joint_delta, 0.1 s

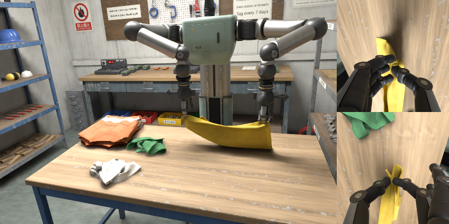R joints 100 20 -117 115 -64 0 -2, 423 -70 980, -1 0 -100, -100 -8 1, 2, tips 0 -13 144, 23 78 145, 0 7 143, -23 78 145. L joints 92 59 -107 111 -75 -4 -49, 461 319 977, -1 0 -100, 98 -18 -1, 2, tips 0 6 142, 23 -5 144, 0 -13 147, -23 -5 144. Torso joints 851. Base. Camera 1663 291 1449, -89 -33 -33, -32 94 -8

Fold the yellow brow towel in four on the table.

R548513521485480558493498t500514494i500500500m500485493r500500500 L608485439502493560538498t500490495i500502499m500510496r500502499 T495 B500500500
